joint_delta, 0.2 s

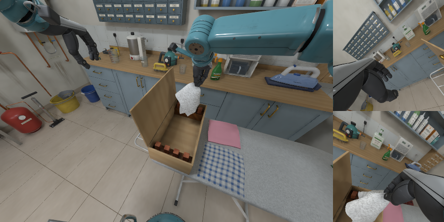R joints 123 12 -110 80 80 -84 109, 594 -79 1152, 11 11 -99, 77 -63 1, 0, tips 12 45 122, 17 57 126, 4 50 123. L joints 103 61 -57 112 71 -93 45, 502 302 1267, 20 -1 -98, -98 -1 -20, 36, tips 15 -21 124, 21 -72 126, 4 -72 125. Torso joints 336. Base. Head 6 43. Camera 141 8 1397, 73 7 -68, 10 -99 0

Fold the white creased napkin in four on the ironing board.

R486496483509464514524501t506520491i503482492m501497499 L500500500500500500500501t501499500i500500500m500500500
